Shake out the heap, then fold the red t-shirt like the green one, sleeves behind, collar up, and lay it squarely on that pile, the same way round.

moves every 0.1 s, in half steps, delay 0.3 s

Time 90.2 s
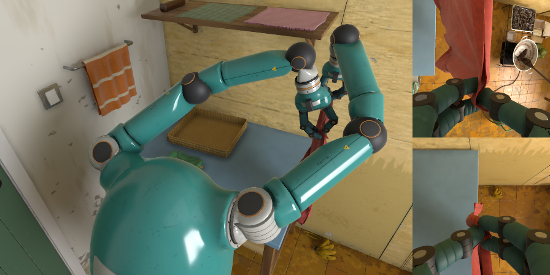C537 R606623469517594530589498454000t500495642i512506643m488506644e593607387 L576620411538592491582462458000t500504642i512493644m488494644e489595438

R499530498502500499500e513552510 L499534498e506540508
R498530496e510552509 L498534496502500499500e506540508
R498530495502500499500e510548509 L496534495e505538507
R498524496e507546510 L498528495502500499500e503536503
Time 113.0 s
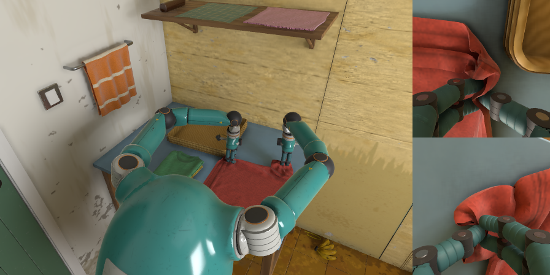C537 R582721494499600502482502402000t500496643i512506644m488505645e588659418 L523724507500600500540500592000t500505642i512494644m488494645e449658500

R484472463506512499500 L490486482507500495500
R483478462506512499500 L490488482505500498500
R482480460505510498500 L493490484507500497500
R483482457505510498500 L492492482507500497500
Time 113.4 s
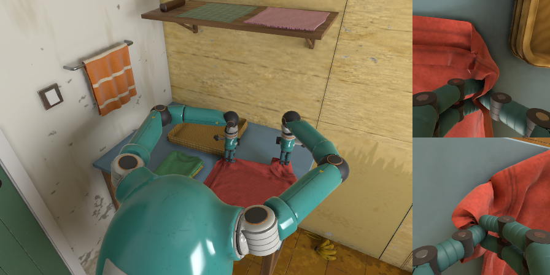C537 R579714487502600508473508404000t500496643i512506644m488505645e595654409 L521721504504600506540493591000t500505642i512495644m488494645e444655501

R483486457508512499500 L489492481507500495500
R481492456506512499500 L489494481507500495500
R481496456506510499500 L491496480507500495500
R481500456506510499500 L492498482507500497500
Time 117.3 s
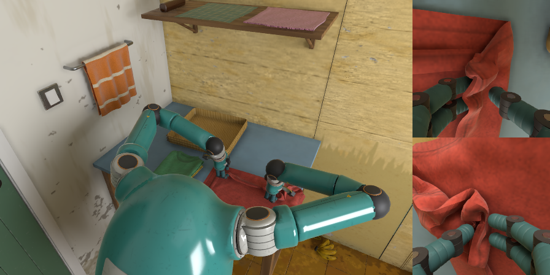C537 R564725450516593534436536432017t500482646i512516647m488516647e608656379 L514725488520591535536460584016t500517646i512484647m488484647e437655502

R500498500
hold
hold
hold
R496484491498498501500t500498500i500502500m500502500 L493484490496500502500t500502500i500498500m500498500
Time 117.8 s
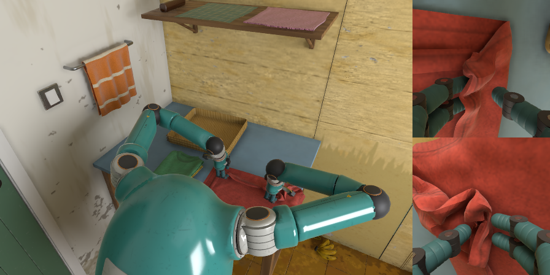C537 R564725450516593534436536432022t500480646i512519647m488519647e608656379 L514725488520591535536460584022t500520646i512481647m488481647e437655502

R492468482495496502500t500496500i500503500m500503500 L487468481495500504500t500503500i500497500m500497500
R489462479494496501500i500503500 L486462478493502505500
R490466482494496501500 L488468477493502505500
R495478489 L493480488495500504500
R498492496498498501500
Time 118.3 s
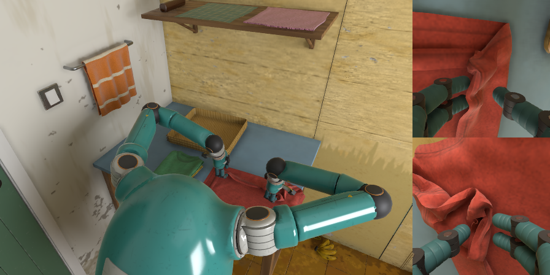C537 R563721448514594532437534430026t500478646i512521647m488521647e608653377 L512720486519593533537462585026t500522646i512479647m488479647e436652502

hold
hold
hold
R501490502 L502490499e498504501
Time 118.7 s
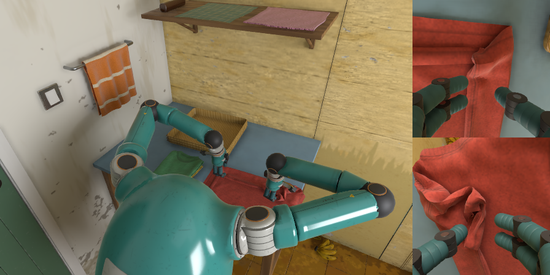C537 R561717446513594530438532428029t500476646i512522647m488522647e608651377 L511717483517594530538466586028t500523646i512478647m488478647e436650502

R501474502502500499500e500504496 L502472499502500499500e496508500
R501456502e499504494 L500456500e492500497
R502446499e497494493 L501446502502500499500e490490493
R500442500502500499500e495484493 L501442502502500499500e492482491
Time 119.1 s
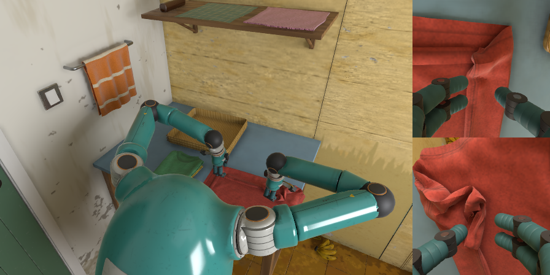C537 R562715446513594530438532428029t500476646i512522647m488522647e608651376 L511715483517594530538466586028t500523646i512478647m488478647e436651502

R500452500e493480494 L500452500e493478488
R500458500e490478493 L500458500502500499500e492474486
R501456502e490474491 L500456500e491468484
R500458500502500499500e487474490 L500458500e490468482
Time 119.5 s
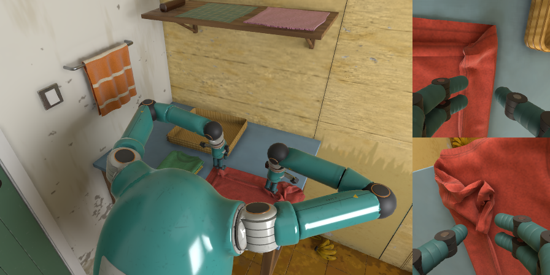C537 R561703446514594532438533429029t500476646i512522647m488522647e607648374 L511702484518593531538464585028t500523646i512478647m488478647e434647500

R499464498e486476489 L499464498e489472481
R500466500e484478489 L502466499e490472476
R500470500498500501500e482482488 L502472499e488476473
R500484500496500502500e478488485 L499486498498500501500e486482469
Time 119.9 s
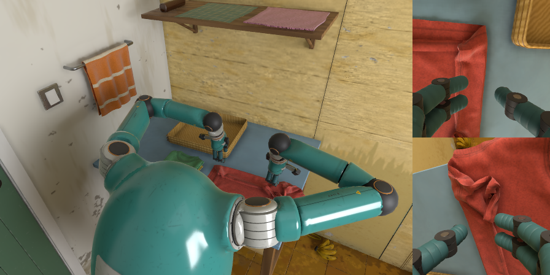C537 R562693446514594532439534429029t500476646i512522647m488522647e604642372 L511693484518593532538463585028t500523646i512478647m488478647e432640496

R500502500496500502500e483506490 L499504498496500502500e490502476
R499512498e492516497 L500512500496500502500e496514491
hold
L501494502
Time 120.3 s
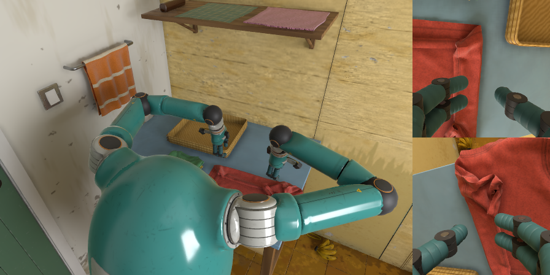C537 R561688446513594531438533428029t500476646i512522647m488522647e600640369 L511687483518593531538464585028t500523646i512478647m488478647e430636490

hold
R500496500500500500500t500501500i500499500
R502500505498498501500 L499498498
R505504511496496500500t500503500i500498500m500498500 L497498497
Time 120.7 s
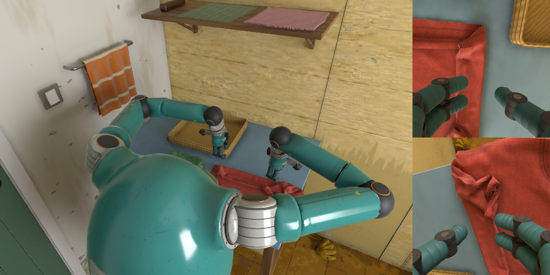C537 R562690446513594530438532428029t500476646i512522647m488522647e600641369 L511690483517594530538466586028t500523646i512478647m488478647e430638490

R507510521493492499500t500504499i500497499m500497499 L495500493498500501500i500499500m500499500
R510516528491488500500t500502500i500499500m500499500 L493502490496500502500
R514522531489486500500t500506498i500496499m500496499 L493502488496500502500t500501500
R515524530489486500500t500501500i500500501m500499500 L492504486496500502500
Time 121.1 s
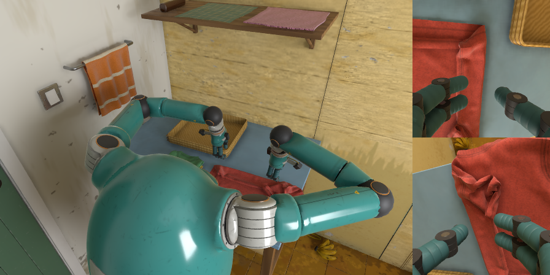C537 R562691447512595528440530426026t500478646i512521647m488521647e599642372 L510690483517594530538466586028t500523646i512478647m488478647e430638490

R513524529489488500500t500504499i500497499m500497499 L492504486496500502500
R512526527489488500500t500513496i500490497m500490497 L492504486496498502500
R511528526491488500500t500502500i500496500m500496500 L492506486496498502500i500499500m500499500
R510528522492490501500t500506498i500494499m500495499 L491506484
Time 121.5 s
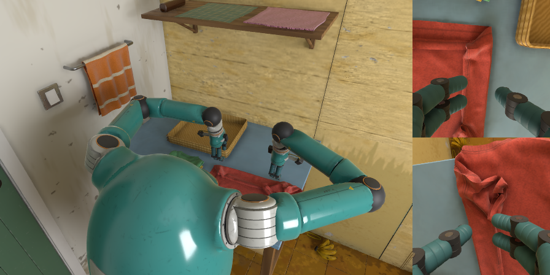C537 R565696454509597521448523418020t500482645i512519647m488519646e597644378 L509691480516595527538469587030t500524646i512477647m488477647e429639490

R510528518492490501500t500495503i500503502m500503502 L491506484496500502500
R507528516492492501500t500501500i500499500m500499500 L491508484497500503500
R506530515494494501500t500496502i500502501m500502501 L491508484497500503500t500501499
R506530513495494502500t500502499i500498499m500498499 L491508484496500502500
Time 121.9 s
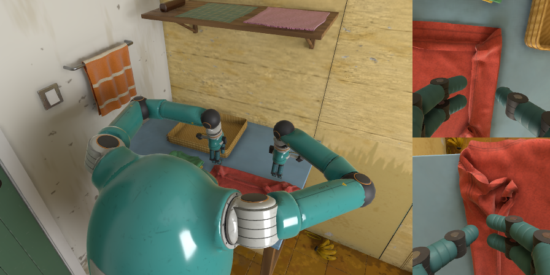C537 R567703459507599514455516412008t500488643i512513645m488513645e595646383 L507692476515596525538471588031t500524646i512476647m488476647e429640490

R503530507495496502500t500498501i500501501m500501501 L491508484496500502500
R502532504495498502500t500503499i500498499m500498499 L491508484496500502500t500501500i500499499m500499499
R503536501496500502500t500509497i500493498m500494498 L491510484496500502500
R502540499496500502500t500515493i500488495m500489495 L491510484496500502500m500499500
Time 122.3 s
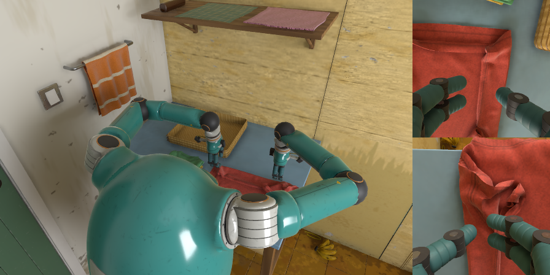C537 R568709461505599509459510409010t500487644i512513646m488514646e592649386 L505694473513597522538474589032t500525645i512476647m488476647e429641490

R501542497496500502500t500497501i500501501m500501501 L492512482496500502500
R499542498497500503500 L492514482496500502500t500501500
R499538494497500503500 L492514482497500503500
R500530491496500502500t500495502 L492512482497500503500
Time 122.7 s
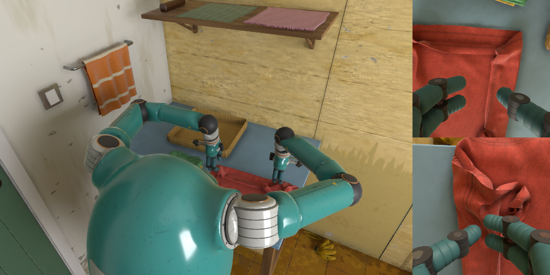C537 R569719461503600505460506409000t500496641i512507644m488507643e591653387 L503697469511597520539478589033t500525645i512475646m488475647e428643489

R500520489 L494512481496500502500
R498510486 L492514482496500502500i500499500m500499500
R497504477 L492514482496500502500
R497502469 L492512482
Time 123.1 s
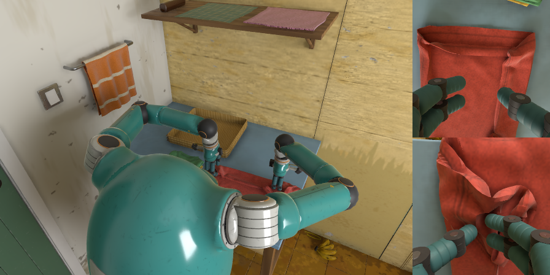C537 R568725460502600503460503409010t500486645i512513646m488513646e590657387 L501699465510598518539480590034t500526645i512475646m488475647e429645489

R494502461 L492512482496500502500
R492500458 L492512482t500501500
R491500456 L492512482498500501500
R491500456 L492512482498500501500
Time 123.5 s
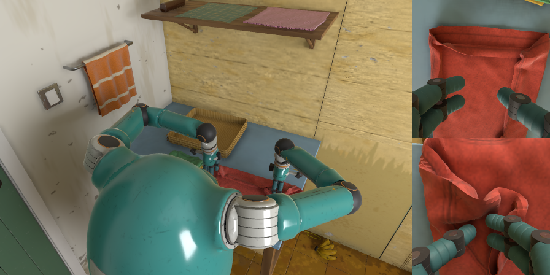C537 R568726454502600503460504409010t500486645i512513646m488513646e592657381 L499702461509598515539482590035t500526645i512475646m488474647e429648489

R491500460 L492512482496500502500
R490500467 L489512481497500503500
R491494474 L489514481497500503500
R490486476t500498500i500502500m500501500 L491514480496500502500
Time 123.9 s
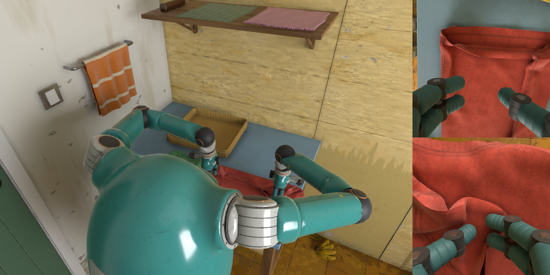C537 R566726445502600503460504409010t500486645i512513646m488513646e595656374 L498705457508599513539485591036t500527645i512475646m488474647e429650488

R490478478 L490514478496500502500
R491472480t500498500i500502500m500502500 L490514478496500502500
R492466482 L490512478496500502500
R492466482t500499500i500502500m500502500 L490512478
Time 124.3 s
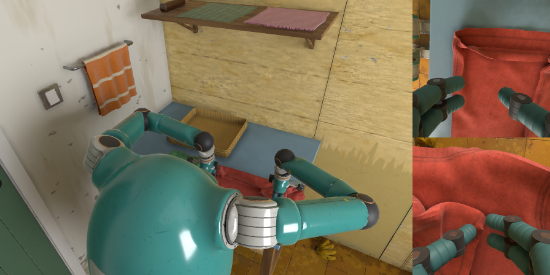C537 R564724439502600503460504409012t500485645i512514646m488514646e597655370 L496708453506599511539488591036t500527645i512474646m488474647e430653487

R494470487i500501500 L490512482498500501500
R494478492 L493508488496500502500
R498486496 L497504493
hold
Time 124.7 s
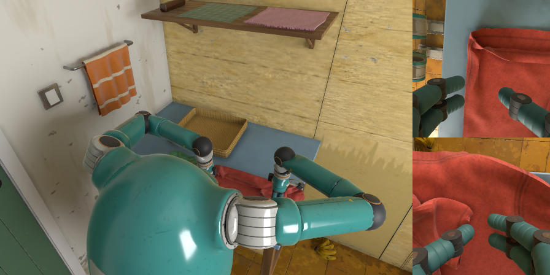C537 R562717435502600503459504409015t500484645i512515646m488515646e599651368 L493711448505599509540490591036t500527645i512474646m488474647e430655486

R500500500
hold
hold
hold
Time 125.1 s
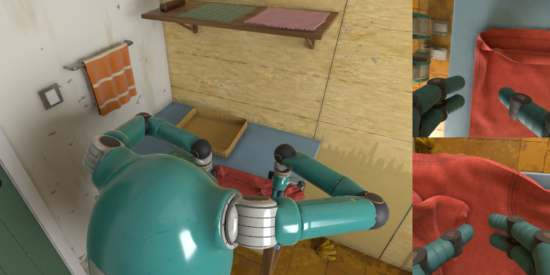C537 R562715434502600503459503409016t500483645i512516646m488516646e599650368 L493712446505600507540491591036t500527645i512474646m488474647e430656486

R494500492500502500500t500499500i500501500m500501500 L500502500
R487500481499504498500t500497500i500503500m500503500 L498504501
R480502469499508498500 L496508502501502502500
R474504461499512498500t500496500i500504500m500504500 L497510503
R470504456499514498500 L499512503
R469506455498514496500t500496500i500504500m500504500 L499514503e496500500
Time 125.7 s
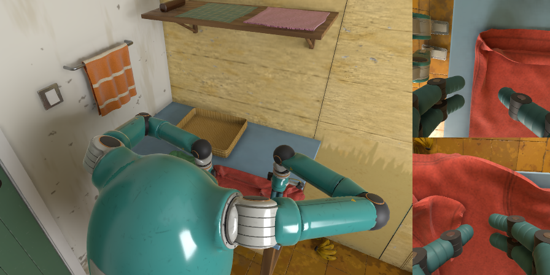C537 R560715431502600503457503410019t500482645i512517646m488517646e599651366 L493713446505600508540491591036t500527645i512474646m488474647e430656486

R470508456498514496500 L499514503
R468510457497516497500t500496500i500504500m500504500 L499514503
R465514454497518497500 L501516502
R463516455498520495500t500497500i500504500m500503500e495518504 L501518502
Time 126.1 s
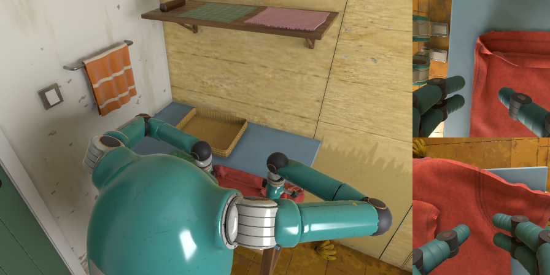C537 R553716421505600502448504414026t500478645i512521646m488521646e599652363 L492715447504600508540491591036t500527645i512474646m488474647e429657486

R465520456498520495500 L500520500
R468524462499518494500 L500520500
R476532471504514494500 L501524502
R486536482507508495500 L502530504
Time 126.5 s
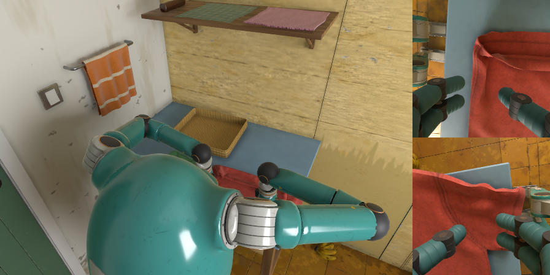C537 R546719412509600499437505422033t500474645i512525647m488525646e598657364 L492719448504600508540491591036t500527645i512474646m488474647e428659485

R494532492511504495500 L501528502
R498526496511502495500 L501522502
R499514498507500495500 L501512502
hold
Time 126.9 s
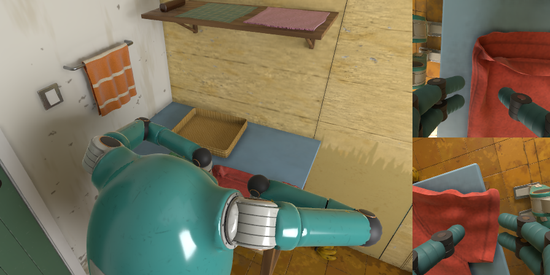C537 R542726406513599502431510429035t500474645i512526647m488525646e596664362 L492725448504600508540491591036t500527645i512474646m488474647e428662484

R500500500
hold
hold
hold
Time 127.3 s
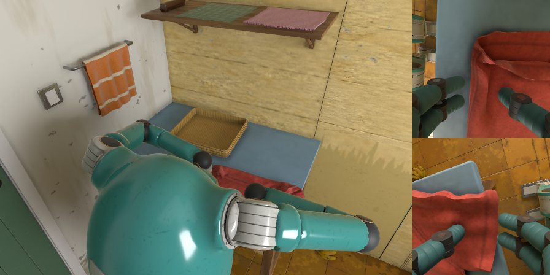C537 R542729406516599506431515429035t500474645i512526647m488525646e595666361 L492727448504600508540491591036t500527645i512474646m488474647e428663484

hold
R500502500 L500502500
R500504500 L500504500
R500504500 L500506500
R501504502
L502504499
R500504500 L502504499
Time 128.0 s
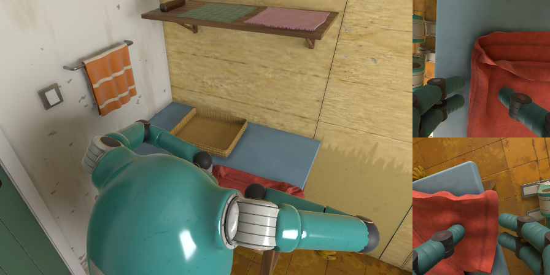C537 R542729406516599506431515429035t500474645i512526647m488525646e595666361 L492728448504600508540491591036t500527645i512474646m488474647e427663484

L500504500
R500502500 L500504500
R501502502
R503504501
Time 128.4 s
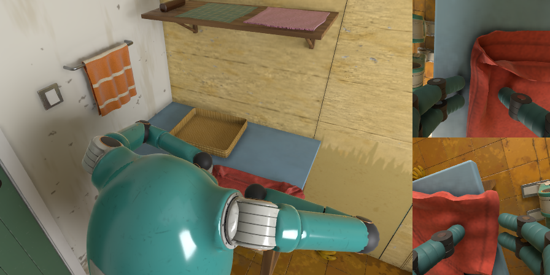C537 R542730406516599506431515429035t500474645i512526647m488525646e595666361 L493728448504600508541491591036t500527645i512475646m488475647e427664484

R502504499 Li500499501
R500504500t500504499i500497499m500497499 Lt500497499i500501500m500502499
Rt500512497i500490498m500491498 Lt500490497i500507498m500508498
R501502502t500520493i500484496m500485496 L501504502t500481494i500513496m500514496
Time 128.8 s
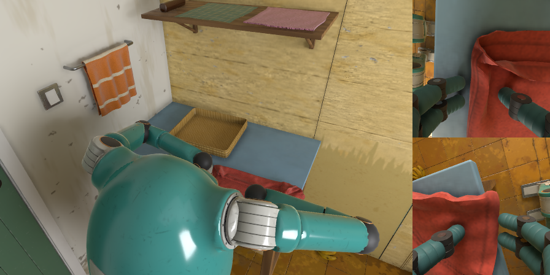C537 R542731406516599506431515429035t500474645i512526647m488525646e595667360 L493729448504600508541492591035t500527645i512475646m488475646e428664484

R503502501t500519493i500485496m500485496 Lt500479492i500517495m500517495
R503504501t500509497i500491498m500491498 Lt500506503i500496502m500495502
Rt500500502i500498501m500494500 L500502500
R503502503t500494504i500503502m500496500 Lt500516506
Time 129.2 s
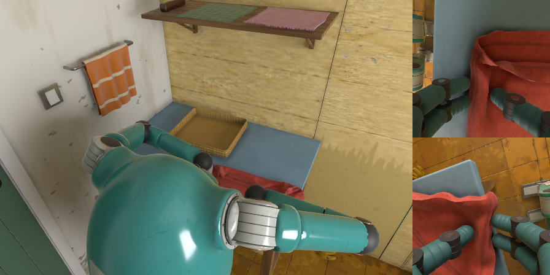C537 R542731406516599506431515429008t500490640i512513643m488517644e595667360 L493729448504600508540491591008t500511640i512485643m488486643e427664484

Rt500493504i500504502m500498501 Lm500492502
Rt500496503i500504502 Li500494502m500493502
Rt500497502i500504502 Li500494502m500492502
Rt500498501i500505502m500498500 Lt500498500i500497502m500496502
